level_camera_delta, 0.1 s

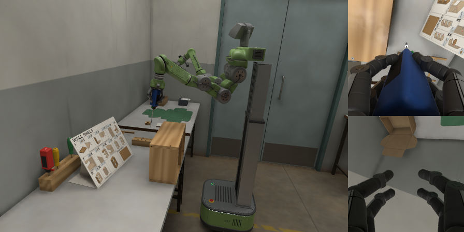R 28 216 2422, -57 58 59, -47 37 -81, 40, tips 19 -28 146, 18 28 147, -18 28 147, -18 -28 147. L -106 354 1415, -14 99 8, -99 -14 -7, 19, tips 22 16 144, 18 -19 145, -18 -14 144, -18 16 144. Base. Camera 755, 1 30 95, 100 -5 0

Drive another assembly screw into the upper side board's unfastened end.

R500502501500500500500 L511485459501492499485t497469482i498547468m498543464r498456469 B500500500
